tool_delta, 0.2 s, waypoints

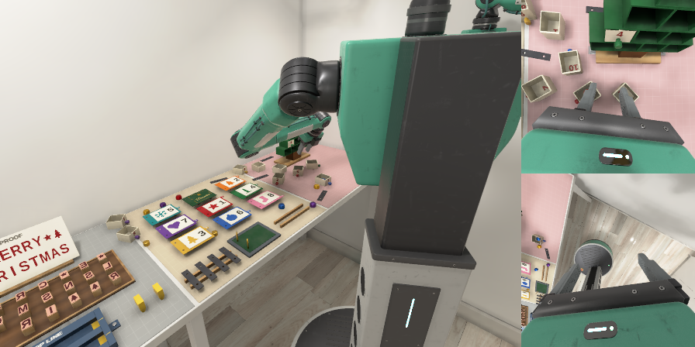R 720 122 1000, 0 100 0, 98 0 -20, 110. L 183 490 1261, -28 87 41, 83 0 56, 44. Base. Camera 1366, -2 43 90, 100 6 0

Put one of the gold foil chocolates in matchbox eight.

R500500500500500500500 L471487493493490514500 B500500500
